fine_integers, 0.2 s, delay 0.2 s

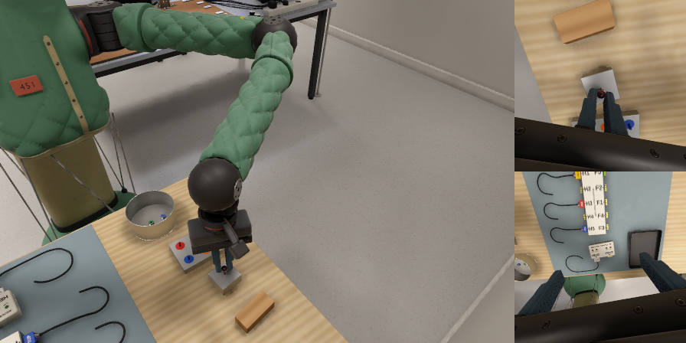R 684 -362 1106, 0 0 -100, 0 -100 0, 110. L 852 25 852, 8 -5 -100, -50 -87 0, 12. Camera 1161 -207 1461, -51 53 -68, 71 70 2
68409,-36199,110647,-31409,23,34,11000,85160,2511,85213,30082,-8064,1443,1158

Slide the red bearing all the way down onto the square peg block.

68403,-36211,110648,-31418,24,18,11000,85156,2469,84764,30079,-8066,1447,0
